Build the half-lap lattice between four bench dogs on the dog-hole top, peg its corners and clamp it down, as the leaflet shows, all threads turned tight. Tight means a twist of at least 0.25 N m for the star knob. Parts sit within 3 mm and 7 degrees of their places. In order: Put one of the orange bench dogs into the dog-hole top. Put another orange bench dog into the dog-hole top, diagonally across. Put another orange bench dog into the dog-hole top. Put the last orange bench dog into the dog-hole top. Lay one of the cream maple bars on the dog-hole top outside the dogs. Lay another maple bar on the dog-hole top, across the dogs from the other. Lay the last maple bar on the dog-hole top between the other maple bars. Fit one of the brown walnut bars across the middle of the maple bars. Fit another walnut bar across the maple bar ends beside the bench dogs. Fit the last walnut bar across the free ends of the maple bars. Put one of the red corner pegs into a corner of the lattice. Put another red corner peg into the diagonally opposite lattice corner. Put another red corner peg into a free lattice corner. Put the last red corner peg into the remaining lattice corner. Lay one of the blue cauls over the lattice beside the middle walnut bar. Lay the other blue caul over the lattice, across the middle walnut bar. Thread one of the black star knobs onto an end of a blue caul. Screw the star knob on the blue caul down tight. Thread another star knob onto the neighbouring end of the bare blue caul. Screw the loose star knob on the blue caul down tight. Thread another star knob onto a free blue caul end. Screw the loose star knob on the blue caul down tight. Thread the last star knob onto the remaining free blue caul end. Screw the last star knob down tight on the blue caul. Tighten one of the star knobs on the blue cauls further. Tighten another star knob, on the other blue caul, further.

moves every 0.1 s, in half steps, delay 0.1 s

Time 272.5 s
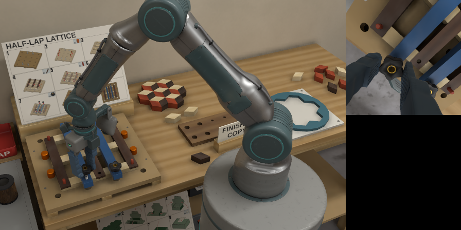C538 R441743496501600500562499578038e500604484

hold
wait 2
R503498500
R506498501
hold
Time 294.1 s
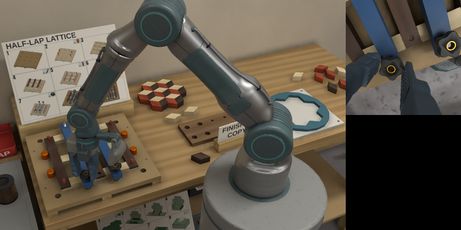C538 R443748491500600501594500466040e497606481

R487498487499610503500
R486498488498608504500
R483498493499608504500
R482498497501608503500
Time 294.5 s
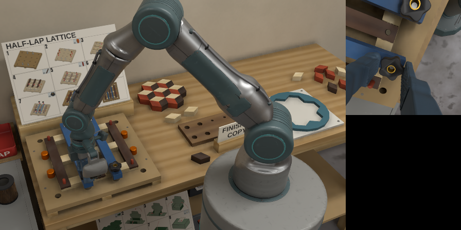C538 R440748488501600500539500408040e496607480

R484498501500608502500
R484498504500610502500
R485498507500610502500
R487498510501608502500
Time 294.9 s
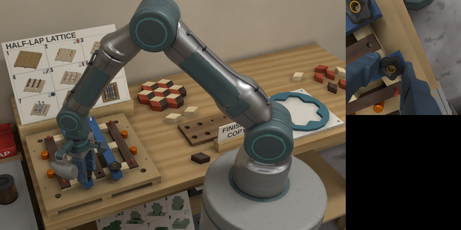C538 R436748488501600500460500408040e494608480

R490498514501608502500
R493498516501610501500
R497498517502608501500
R502498518502608501500
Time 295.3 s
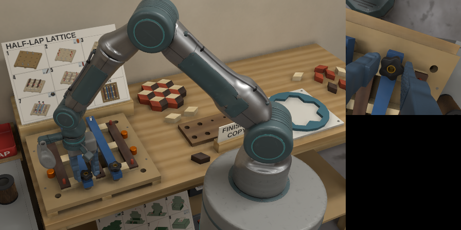C538 R434748491500600499406500466040e493610481

R506498517502608500500
R509498517502610500500
R512498515502610499500
R515498512502608499500
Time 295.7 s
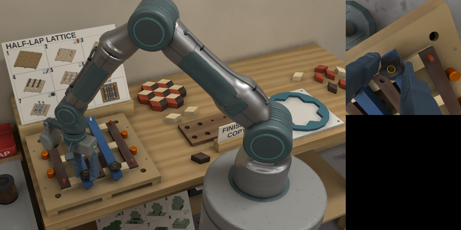C538 R434748494500600499407500536040e494610484

R517498509500608500500
R518498507500602500500
R512498502501564498500
R506498500501522498500
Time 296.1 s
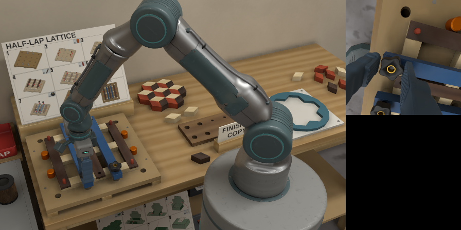C538 R437748497499600499470500595040e495609485

hold
hold
R502498498500500500510
R502498498500500500508
hold
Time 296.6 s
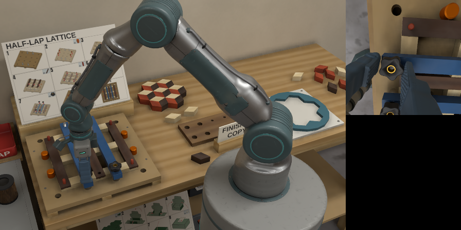C538 R437748497500600500479500598040e495609485

hold
hold
R502496500
R502496502
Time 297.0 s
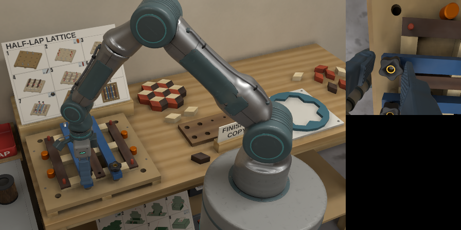C538 R437748497500600500479500598048e495609485

hold
hold
hold
R502486498
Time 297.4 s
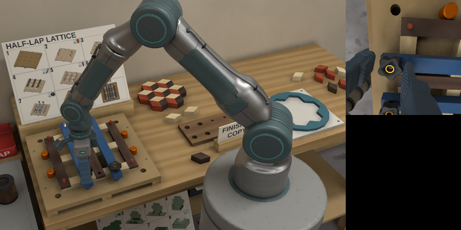C538 R437748498500600500479500598048e495609485

R506472501
R516456512
R531450525500498500500
R559458549500492500500
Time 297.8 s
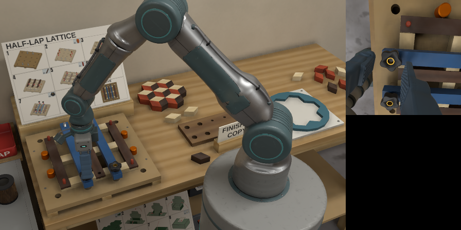C538 R439742500500600500479500598048e498606485

R582470573500488500500
R595482585500488500500
R599492586500488500500
R600498587501488498500
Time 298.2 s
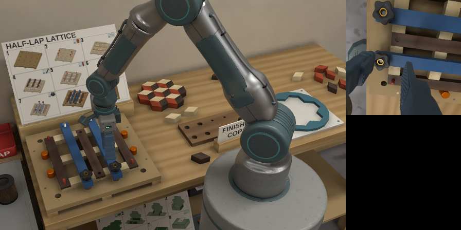C538 R453736513499600499472501596048e509598492

R599498586503488499500
R600498585503488499500
R604498583501488498500
R605498582501488498500
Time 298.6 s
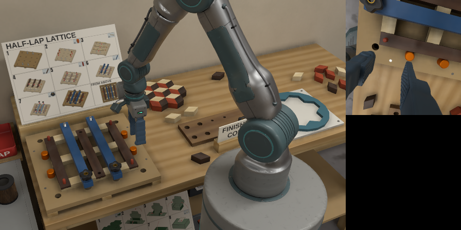C538 R477736534499600499463501593048e520594501

R607498581503488499500
R607498578503486499500
R610498576501486498500
R611498574501488498500
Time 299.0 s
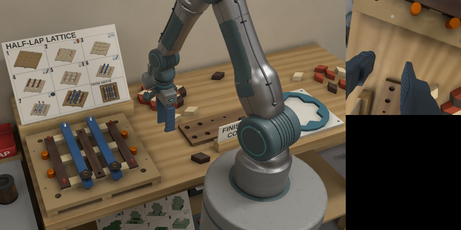C538 R496736549499600499455500589048e532592510

R613498573503488499500
R614498571504488498500
R613498568502488497500
R614498567501488498500
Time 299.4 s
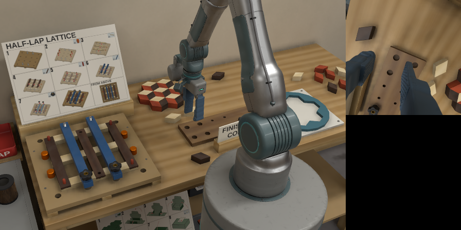C538 R520736565499600499447500585048e544592518

R616500565501488498500
R618500562501488498500
R618500559502486497500
R619502558502486497500
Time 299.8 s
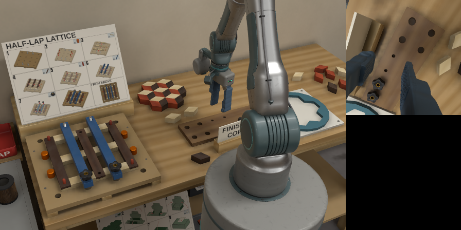C538 R544736579499600499439500580048e556594525

R618510557500488497500
R615522556500488497500
R606538552501490499500
R583554539503492497500
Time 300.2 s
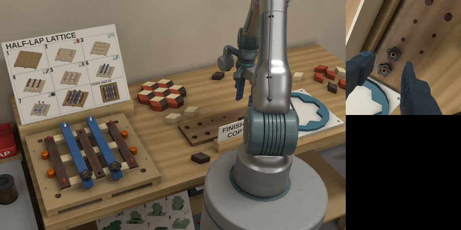C538 R572740593499600499431500573048e569599533

R557564527503494497500
R528554514
R510536504501498499500
R500516500
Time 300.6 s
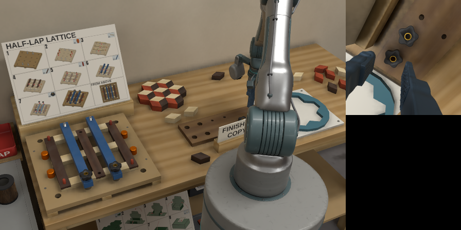C538 R583752598499600499429500570048e577609543

hold
hold
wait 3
R497496494
hold
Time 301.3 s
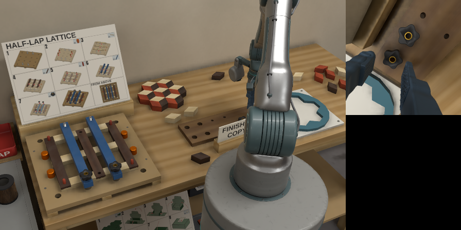C538 R583753598500600500428500570048e577611544

R497496497
hold
hold
R497512497
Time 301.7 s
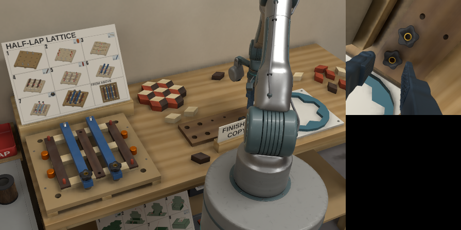C538 R582753598500600500428500570048e577610544

R497526497
R497534497
R500534497
R503524494
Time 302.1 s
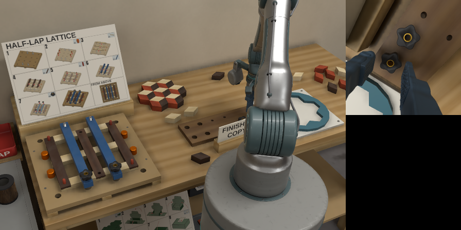C538 R582758598500600500428500570048e577614547

R504514493
R502504493
hold
hold
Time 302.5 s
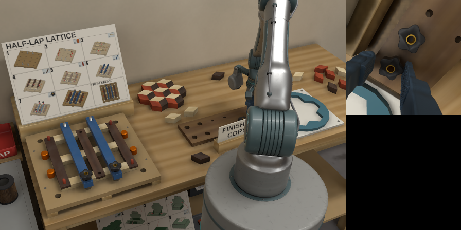C538 R583762597500600500428500570048e578616549

R499498499500500500460
R499498499500500500460
R500498497500500500460
R500496497500500500490
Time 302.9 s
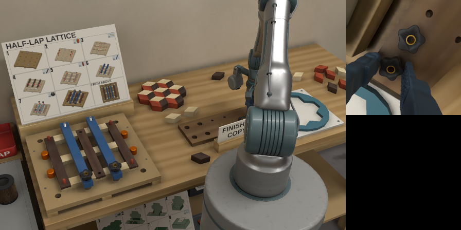C538 R583763597500600500428500570040e578616549

R500496497500500500490
R499498499501500499490
hold
R500496497500500500500
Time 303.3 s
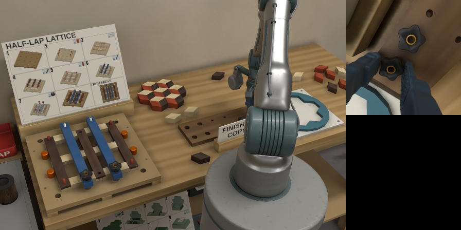C538 R583763597500600500428500570039e577616549

R500496497
hold
hold
R499486499
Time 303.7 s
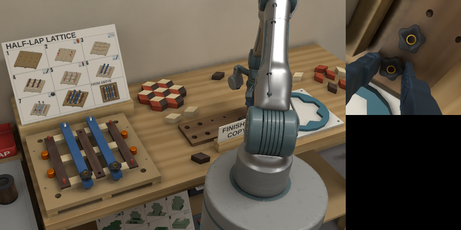C538 R583762597500600500428500570039e578616549

R497468497
R493442496500496500500
R485422493500488500500
R456408489500468500500
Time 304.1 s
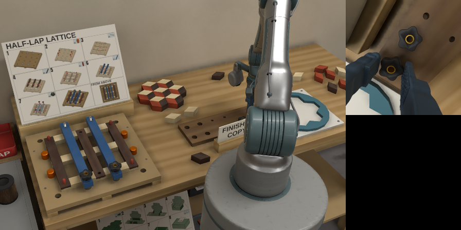C538 R582756597500600500428500569039e577612546

R426408483500446500500
R403428479500430500500
R394454475498422501500
R391476474498420501500
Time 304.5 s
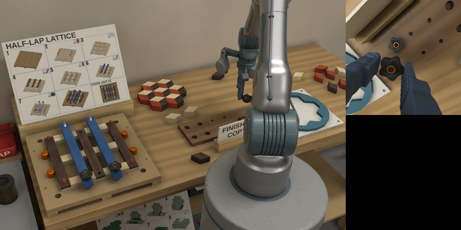C538 R571740595500600501411500546039e568600534

R393486476498420500500
R391494475498420500500
R391496474500420502500
R391498474500420502500
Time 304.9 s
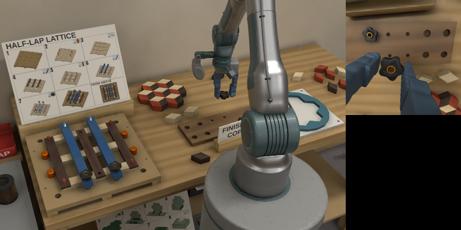C538 R545735589501600500402501480039e556597530

R392498475499420502500
R391498474499420502500
R391498474499420502500
R393498475499420501500
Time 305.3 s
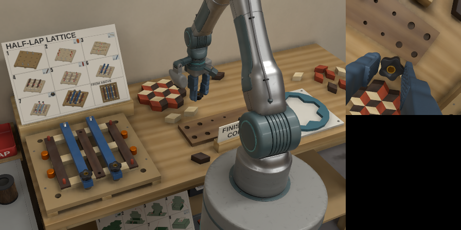C538 R522735584501600500431500428039e545598527

R393500477500420503500
R394500475499420503500
R393498475501420502500
R393498475500420502500
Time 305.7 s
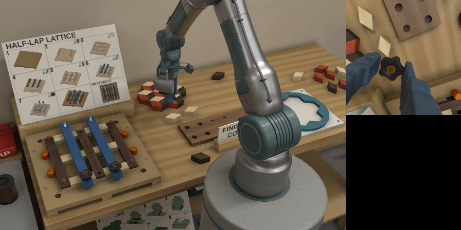C538 R499735579500600500484500401039e533600525

R394498475500420502500
R394498477500422502500
R394498476500422500500
R394498476500420500500
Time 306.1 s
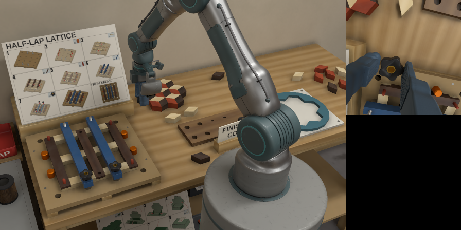C538 R475735574500600500543500410039e521605522

R396496476501420503500
R397498476500420503500
R396498476500420503500
R395498475498420501500
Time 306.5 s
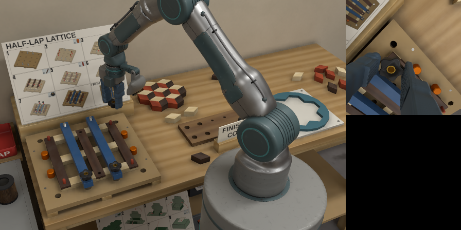C538 R452735569501600500586499450039e509612520

R396498476501420502500
R396502477500420502500
R398506475500422502500
R409516479500430502500
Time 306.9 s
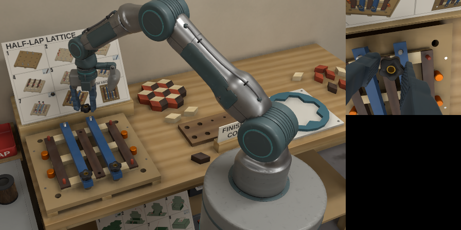C538 R429736564501600500600499508039e497624517

R424522483500442502500
R453526489501462503500
R478524494501482503500
R497512498501494503500
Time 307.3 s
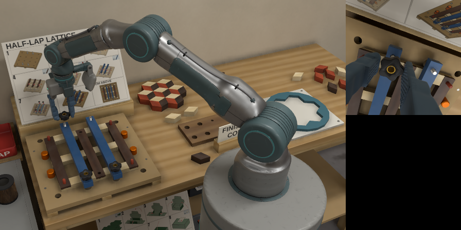C538 R412741560501600500587499549039e487638516

R503502499
hold
hold
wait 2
R507496500
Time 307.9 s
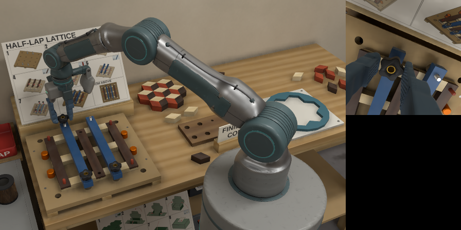C538 R411743560500600500586500551039e487639516

R509496501
hold
hold
hold
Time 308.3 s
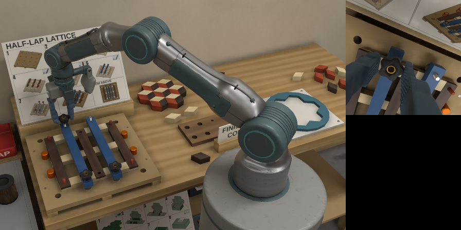C538 R412743560500600500586500551039e487639516

R503498499
R502500501
R502504501499498502500
R503506499
R504508498
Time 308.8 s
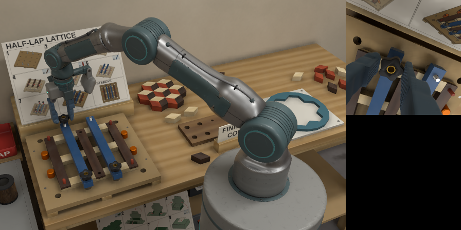C538 R411743560500600500586500552039e487639517

R504508498
R503508499
R503506499
R503504499
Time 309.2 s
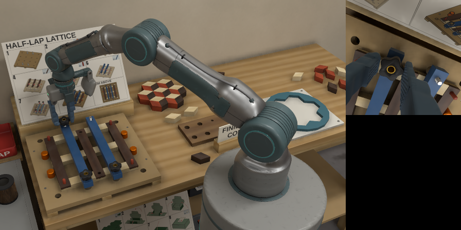C538 R411746560500600500586501552039e486641517

hold
hold
R505500491500546500500
R508500484500592500500
